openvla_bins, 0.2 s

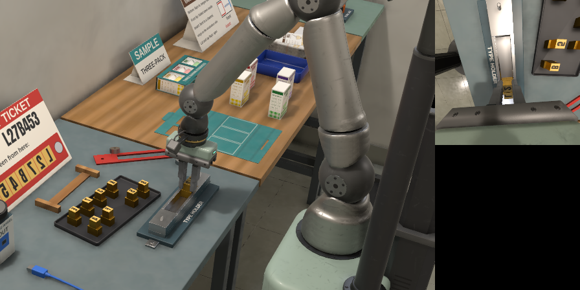R -70 93 1711, -10 86 50, -92 -28 29, 18. Camera 1006, 10 -86 -50

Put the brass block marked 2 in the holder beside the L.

128 128 128 127 128 128 95
